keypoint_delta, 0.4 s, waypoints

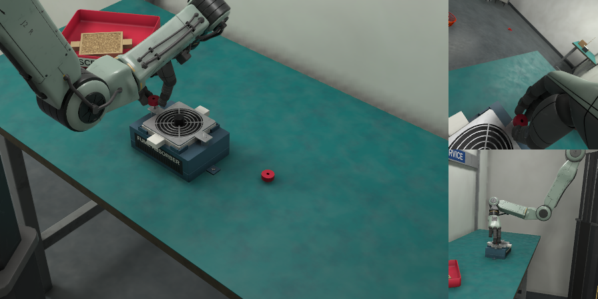R -147 883 1264, 0 100 0, -93 0 37, 18, tips 20 37 148, 31 74 150, 8 74 149, -13 52 67. Base. Camera 992, 1 63 78, 100 -1 0

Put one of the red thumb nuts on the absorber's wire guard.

R499507499487500507518500499t503520494i498490496m500491496r500500500 B500500500
